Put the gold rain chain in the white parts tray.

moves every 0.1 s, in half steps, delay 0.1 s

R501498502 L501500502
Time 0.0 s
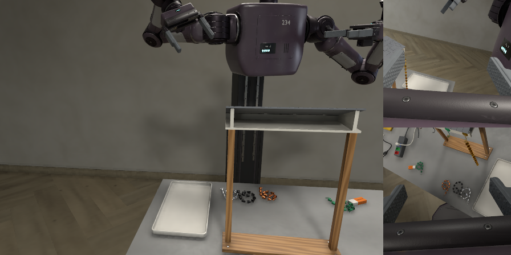C516 R507495466551573455415534459110e462483563 L620489482401507488488496599110e695525555

B496500500
B485500500
B471500500
B459500500
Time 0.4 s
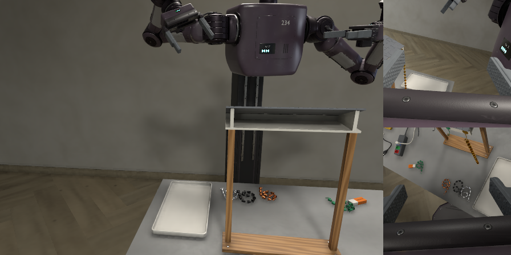C516 R507495469551574456415534459110e461483566 L620489484401507488488495599110e694525558

R496496520 L496494520 B450500500
B445500500
B445500501
B449500501
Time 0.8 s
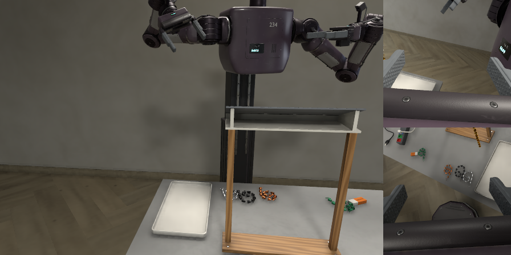C516 R501495494551573455415534459110e457483587 L614488509401507488488496599110e689526579

L503502491 B458500500
B470500500
B483500500
hold
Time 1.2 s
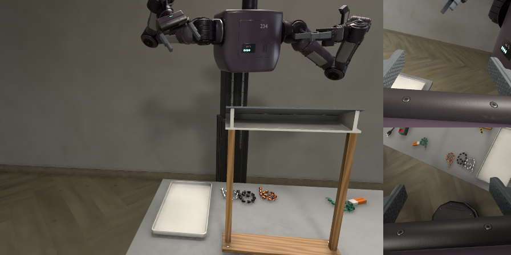C516 R497495510551573455416534459110e452483604 L610488526401507488488496599110e685525597

hold
hold
hold
hold
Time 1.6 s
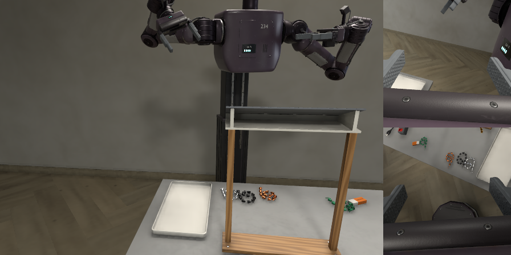C516 R497495508551573456415534459110e451483606 L611489523401507488488495599110e685525598

hold
hold
hold
hold
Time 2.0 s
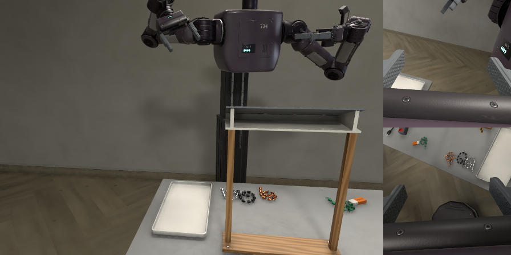C516 R497495510551573455415534459110e452483606 L610488525401507488488496599110e685526598

hold
R513510488500500500460
R526524469500500500460
R539538449500500500460
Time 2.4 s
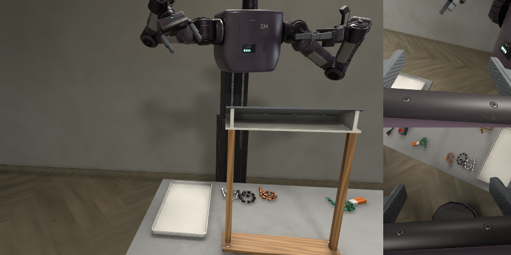C516 R499497507551573455415534459110e451483605 L611489525401507488488496599110e685525598

R551550432
R555554427498500501460
R555554427498502501460
R553552426495510504460
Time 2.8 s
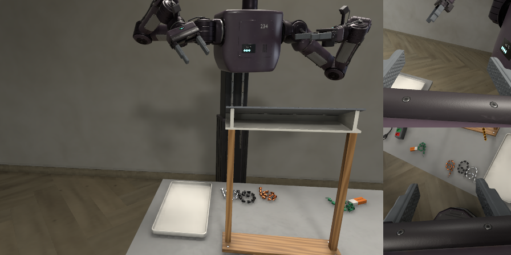C516 R510508491551574456416534459067e444479590 L610489524401507488488496599110e685525598

R550552424490518509472
R548552423485524513500
R543552420483528513500
R539552421482532516500
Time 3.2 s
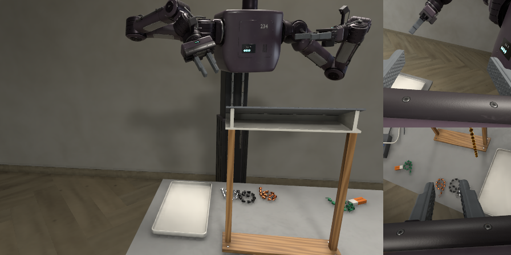C516 R521520474539573444408525469032e440477567 L610489525401507488488496599110e685526598

R535550423482532516500
R531548424481530514500
R527548425480530517500e556536374
R524550422480530517500
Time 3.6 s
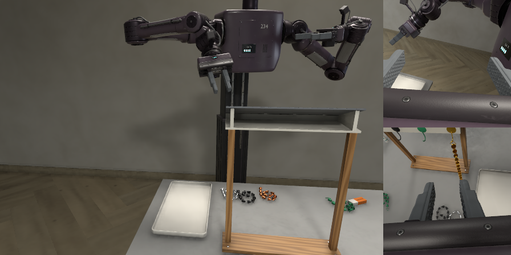C516 R528532456516568429401512488032e446482538 L610489524401507488488496599110e685526598

R521550418481530514500
R513550427485524511500
R506540438488516508500
R499528456491512505500
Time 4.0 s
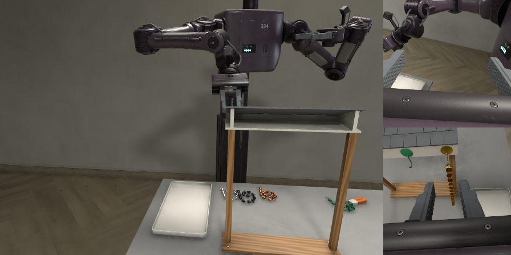C516 R532543438496560420400502507032e460490517 L611489524401507488488496599110e685526599

R496518472495506504500
R496508487497502503500
hold
hold
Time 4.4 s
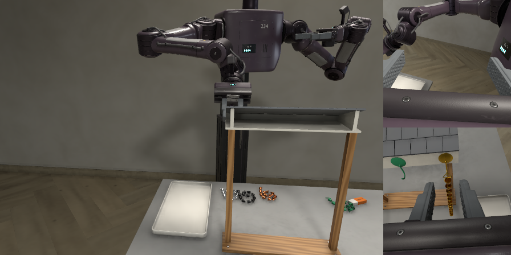C516 R532547432491557418401499511032e463493513 L610489525401507488488496599110e685526599

hold
hold
R499498504
hold
hold
R499498502
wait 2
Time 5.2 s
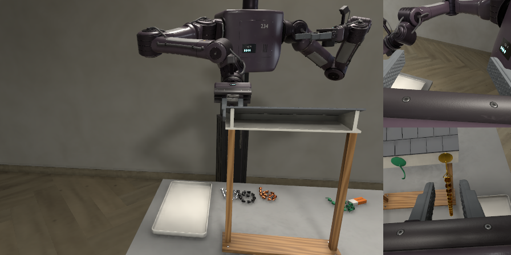C516 R532547433491557418401499511032e463493514 L611489525401507488488496599110e685526599

R497506490499500498495
R496514478
R495520470
R496522466
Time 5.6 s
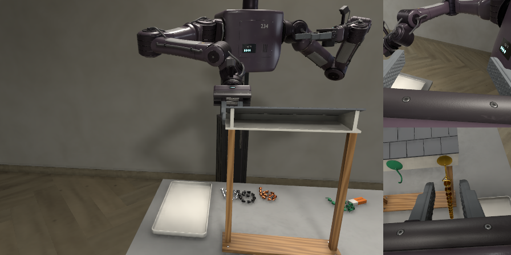C516 R531549429491557418401500511030e463493514 L611489525401507488488496599110e685526599

R498520471500500500495
R499514482
R498506492
hold
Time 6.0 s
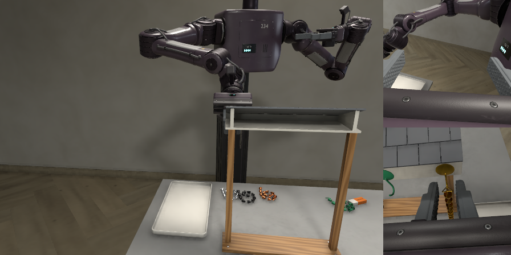C516 R531553423491557418401500511022e465494512 L611489524401507488488496599110e685526599

hold
R501498504499500498495
R501498502
R499498502500500500495
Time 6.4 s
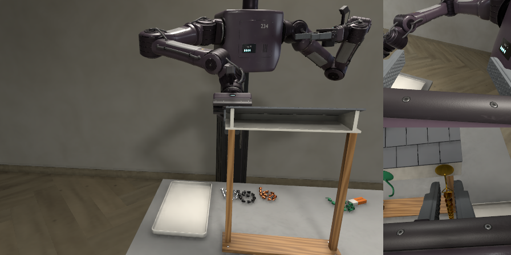C516 R531553423491557418401501511017e465494512 L610489525401507488488496599110e685526599

R499498502
R499498502500500500495
hold
hold
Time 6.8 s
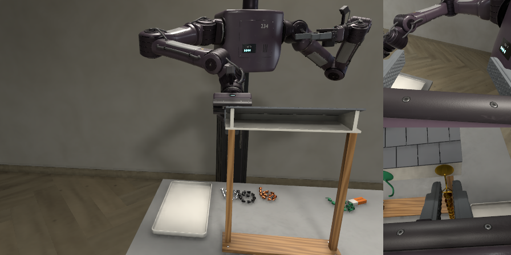C516 R531553423491557418401501511014e465494512 L611489525401507488488496599110e685526599

hold
R499496502
R499492504
R500488506
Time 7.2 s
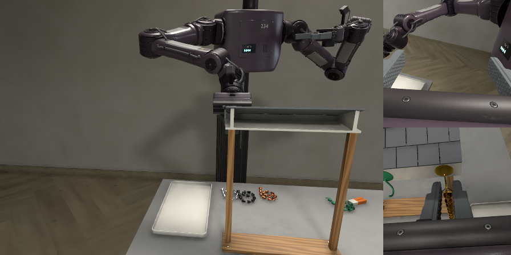C516 R531553423491557418401501511014e465494512 L611489525401507488488496599110e685526599

R501488510
R502488512
R502488514
R501488516
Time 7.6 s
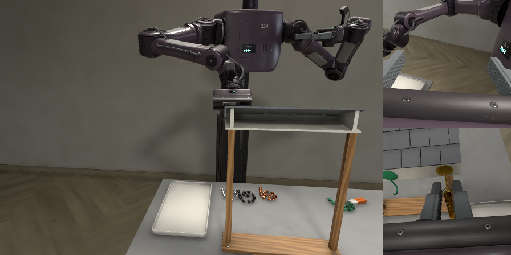C516 R531551425491557418401501511014e464493513 L611489525401507488488496599110e685526599

R499490517
R491492519
R484496524
R475502520
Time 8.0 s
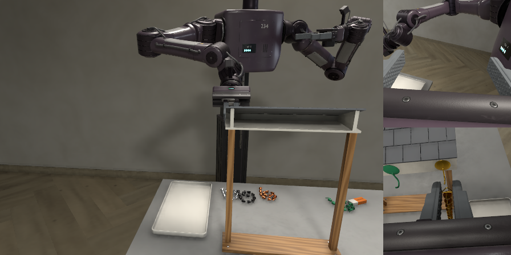C516 R530549429491557418401501511014e463493514 L611489525401507488488496599110e685526599

R465506517
R455508509
R446510500
R439514491498500501500
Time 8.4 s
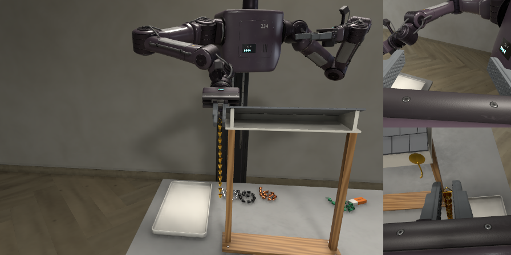C516 R521551431491557418401500511014e457491520 L611489525401507488488496599110e685526599

R432516483
R431514471
R434514461
R444512460
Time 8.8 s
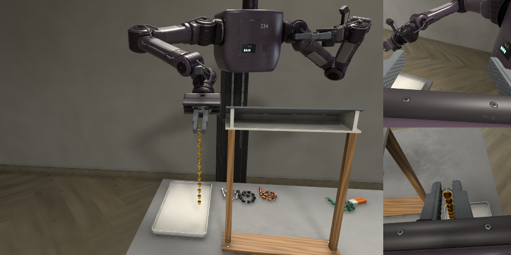C516 R507554426491556418401500512014e452489527 L610489525401507488488496599110e685526599

R454510464e501494496
R464508469
R471502473
R478502482
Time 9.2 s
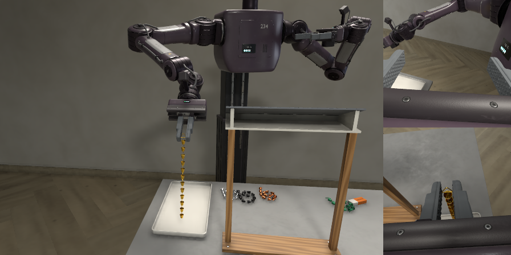C516 R497557417491556418401500511014e451488527 L610489524401507488488496599110e685526598

R486500488498502501500
R494500494
hold
hold
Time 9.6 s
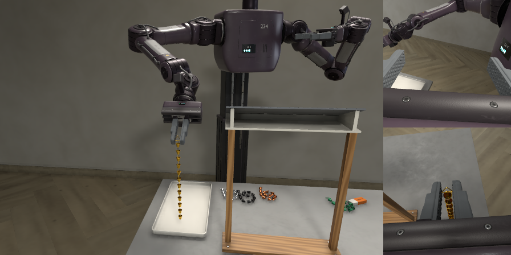C516 R494558414490556418401500512014e452489527 L610489525401507488488496599110e685526598

hold
hold
hold
R501496504
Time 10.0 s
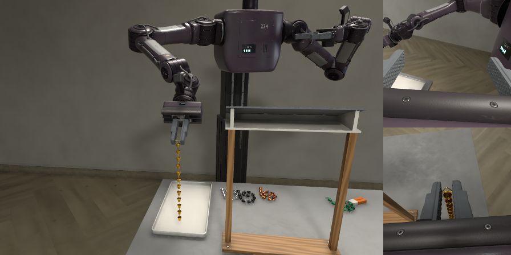C516 R494558414490556418401500512014e452489527 L610489525401507488488496599110e685526598

hold
hold
hold
R501506502
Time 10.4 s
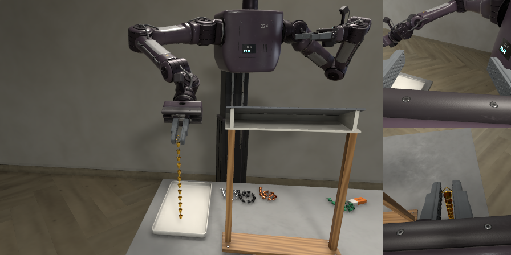C516 R494557415490556418401500512014e452488527 L610489525401507488488496599110e685526598

R501514504
R503524510
R503532516502500499500
R501540525
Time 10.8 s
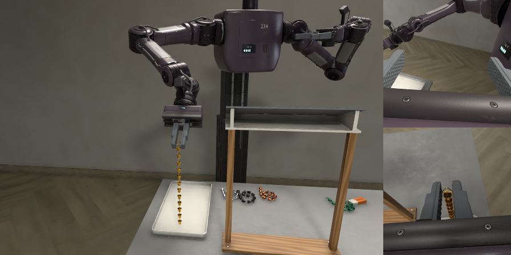C516 R494562416490556418401500512014e452489526 L610489525401507488488496599110e685526598

R502548533
R505558543502500501500
R506564548
R505568557502500499500
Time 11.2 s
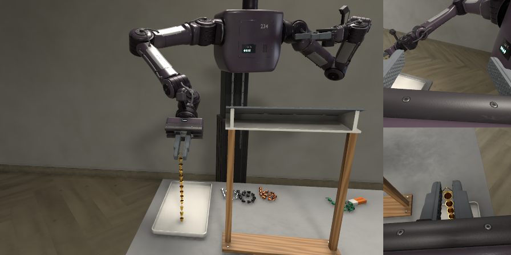C516 R495574423490558419401500512014e453492527 L610489525401507488488496599110e685526598

R505570563
R505568565502500499500
R508568567
R508570567502500499500e514524490
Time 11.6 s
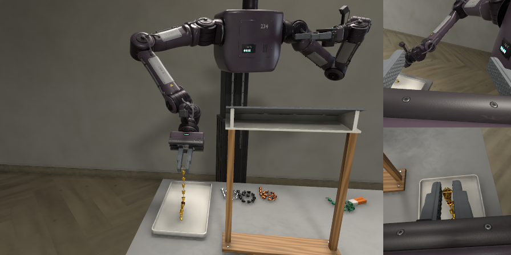C516 R496589437490559420401500512014e453496527 L610489525401507488488496599110e685526598

R505570565
R506568563502500499500
R505570565502502501500
R506562561502502501500
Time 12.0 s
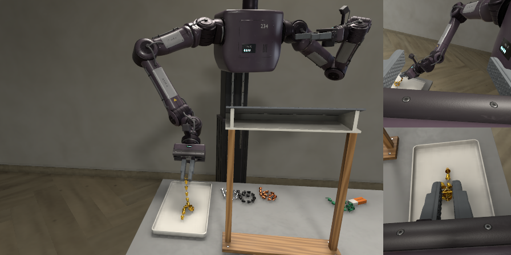C516 R498605451490560421401500513014e456502526 L610489525401507488488496599110e685526598

R505554553
R504546547502500499500
R503538545
R504530541502500499500
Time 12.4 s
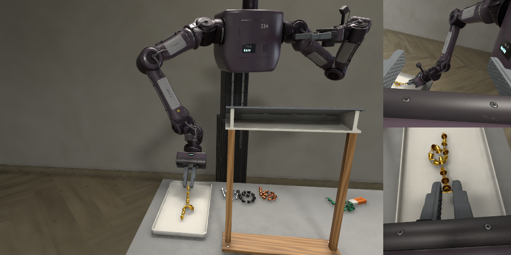C516 R499617462489562422401500513014e460510525 L610489525401507488488496599110e685526598

R503524539
R504516534
R502508529
R501504523e505504496
